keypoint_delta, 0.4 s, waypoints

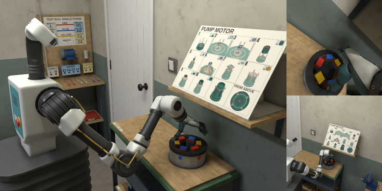R 204 570 1020, 1 100 1, 88 -2 47, 96, tips 15 -36 107, 21 129 107, 4 129 109, -13 124 109, -32 120 89. Base. Camera 693, 0 33 94, 100 1 0

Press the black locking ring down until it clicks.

R500512500502501500502500500t500503503i500497503m500497503r500503499l502502498 B500500500
